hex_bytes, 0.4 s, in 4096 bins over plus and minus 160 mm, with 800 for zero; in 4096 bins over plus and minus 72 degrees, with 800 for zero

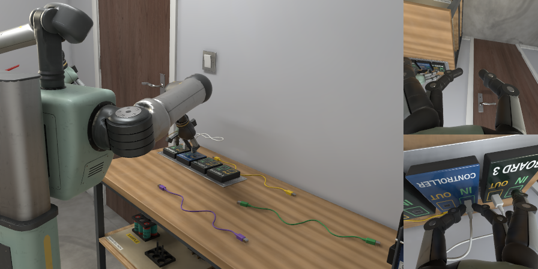R -21 595 1659, 26 87 42, -64 -17 75, 7, tips 0 -17 142, 23 81 144, 0 8 146, -23 79 145. L -500 386 1633, 31 90 30, -70 0 72, 29, tips 0 24 145, 23 -103 129, 0 -23 147, -23 -103 129. Base. Camera 1427, 1 30 95, 100 -4 0

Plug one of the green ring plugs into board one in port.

7D580C7C27E183A825FFF8008008008008008008008008008008008007FA801807800800800C3C800800800800800800800800800800800800800800800
